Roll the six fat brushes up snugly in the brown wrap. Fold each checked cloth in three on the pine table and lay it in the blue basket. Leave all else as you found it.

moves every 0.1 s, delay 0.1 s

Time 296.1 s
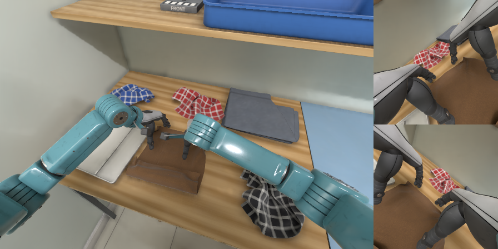C549 R506626339481598500516503599095t515491624i521600626m504604625e575589280 L480626348515598490457497410096t515508624i521398625m504397626e413597280 E509549

R503499503501490498500t500512500i500492499m500488500 L499499504502510501500t500488500m500511500
R502499503501488497500t500510499i500491499m500488500 L499499505502512502500t500490500i500509500m500511500
R503499504501486497500t500510500i500488500m500488500 L500499506503514502500t500489500i500509500m500512500
R504499505501486497500t500512500i500487500m500488500 L499499506503514502500t500489500i500509500m500512500
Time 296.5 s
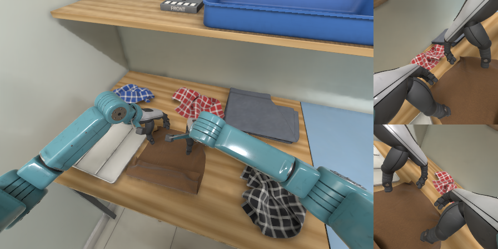C549 R508625341486599499498501600063t515508624i521586625m505587625e579587281 L480626350511599491441499419062t515490625i521415626m504413626e412594283 E509549

R504499505501486497500t500505500i500493500m500489500 L499499505503514502500t500496500i500509500m500511500
R504499504502485496500t500503500i500495500m500495500 L499498505503515502500t500498500i500504500m500505500
R503499504502485497500t500502500i500497500m500497500 L499499506503515502500t500498500i500504500m500504500
R503499504501485497500t500503500i500497500 L499499506503514502500t500497500
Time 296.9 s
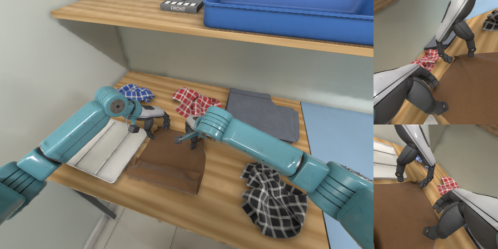C549 R509625343491600498476499597047t515515625i521577625m505577625e582584282 L479625352506600494425501434047t515485625i521422626m504422626e412591286 E509549

R504499505501486497500t500502500m500498500 L500499506503514502500i500504499m500502499
R504498505501486497500t500508499i500494499m500496499e507489505 L500498505503515502500i500501500m500501500
R503499504501486497500t500502500i500499500m500499500e507489505 L499498505503515502500
R503499504501485497500t500499500i500501500m499501500 L499499505502514502500i500499500
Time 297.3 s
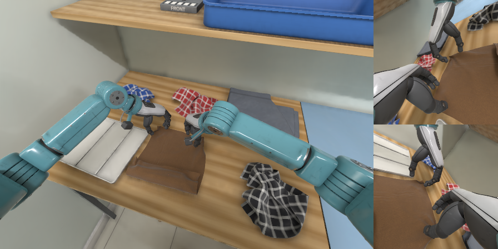C549 R511624344496600499458500591039t515520624i521573625m505574625e585580284 L479624354503600497414501450043t515483625i521425626m504424625e414588290 E509549

R504499504501485497500t500497500 L500500506502514502500
R504500504501485498500m500501500 L501501506502515501500
R503502504501486499500 L501503505501515501500
R502503504500486500500 L501503505500515501500
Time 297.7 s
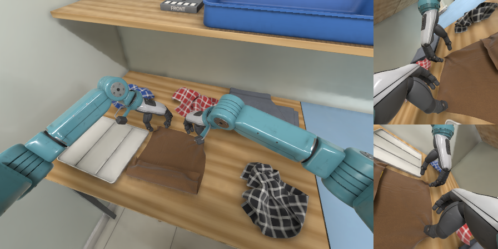C549 R513624346500600500439500579043t515518624i521576625m504576625e587577285 L479625357500600500405500470043t515482625i521424626m504424626e417586294 E509549

R502504504500485500500 L502503505500515500500
R503504504500485500500 L502504505500515500500
R503504504500485500500 L502504505500515500500
R502503504500486500500 L501503505500513500500
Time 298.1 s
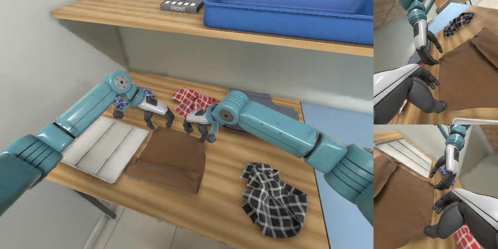C549 R514626348500600500424500564043t515518624i521576625m504576625e587576286 L479626359500600500400500492043t515482625i521424626m504424626e423583299 E509549

R501503503500488500500 L501503504500511500500
R501502502500491500500 L501502503500509500500
R501502502500494500500 L500501502500506501500
R501501501 L500501501500503500500
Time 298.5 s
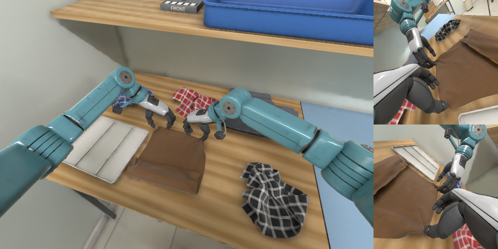C549 R514627349500600500414500551043t515517624i521576625m504576625e585575287 L480627361500600500400500507043t515482625i521424626m504424626e427581302 E509549

hold
hold
R500502500 L501502500
R500504500 L501504500
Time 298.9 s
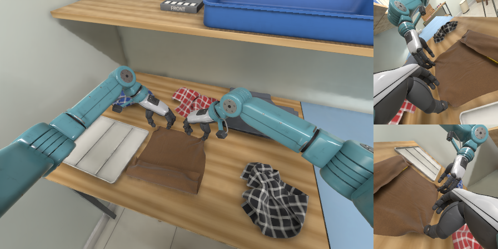C549 R514627349500600500413500550043t515518624i521576625m504576625e585575287 L480627361500600500400500509043t515482625i521424626m504424626e427581302 E509549

R499507500 L502507500500500501500
R499510500 L503509501
R500511500 L504510501
R500510500 L504510500501499500500
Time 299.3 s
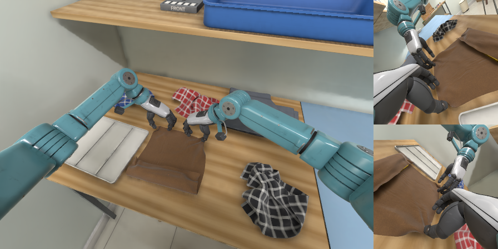C549 R514631349500600500414500550043t515517624i521576625m504576625e584577286 L481631361500600500400500509043t515482625i521424626m504424626e429581303 E509549

R499507500 L503508500
R499505500 L502505500
R500503500 L501503500
hold
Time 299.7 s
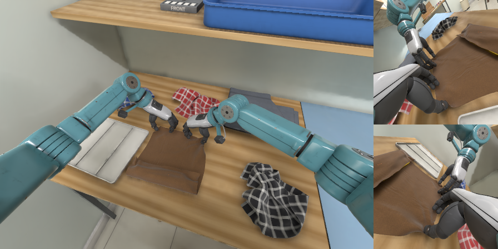C549 R514634349500600500414500550043t515517624i521576625m504576625e583578286 L482633361500600501400500508043t515482625i521424626m504424626e430582302 E509549

hold
hold
R500501500
R500502500 L500502500
R500503500 L500504500
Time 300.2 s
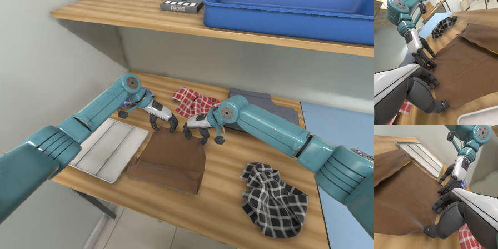C549 R514634349500600500414500550043t515517624i521576625m504576625e583578286 L482634361500600501400500508043t515482625i521424626m504424626e430582302 E509549

R500503500 L500504500
R500503500 L500503500
R500504500 L500504500
Lm500499500
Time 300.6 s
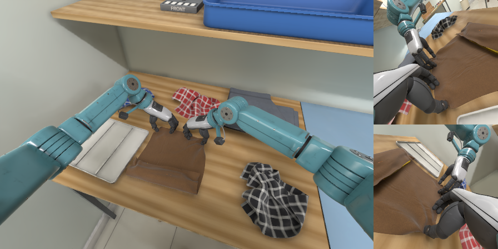C549 R514635349500600500414500550044t515517624i521576625m504575625e583578286 L482635361500600501400500508043t515482625i521425625m504425625e430583302 E509549

Rt500501500
L499504500
Rm499501501 Lm499499500
Rt500501501 Li500499500
Rt500502501 Lt500500499m499499500
Rm500501501 Lm500499500
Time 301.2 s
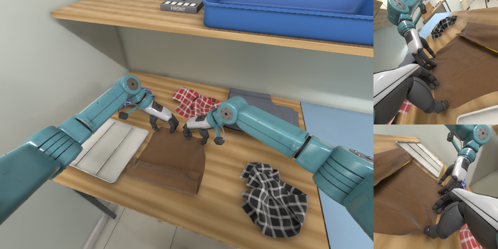C549 R514635349500600500414500550043t515517625i521576625m504576625e583578286 L482635361500600501400500508043t515482624i521424625m504424625e430583302 E509549

Rt501504499i500499500m500499500 Lt500496499i500501500m501500500
Rt501511498i500494499m501496499 L500504500t500490499i500506500m501503500
R500504500t501517497i500490499m501494499 Lt501484497i500510498m500505499
R500504500500500500500 Lt501483497i499512498m500506499
Rt501512497i500492499m500494499 Lt501487497i500511498m500506499
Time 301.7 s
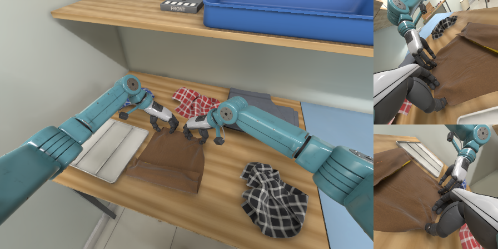C549 R514635349500600500413500550023t516531622i521567624m505572625e582578286 L482635361501600501400500508023t516468622i521431624m504428624e431583302 E509549

R501503500t500505499i500496499 L499503500t500495499i500507499
R501503500t500499501i500499500m500495500 Lt500501501i500502500m500504500
R501504500t499495502i500502501 L499504500t499505502i500498501
Rt500495502 Lt499506502i500497501
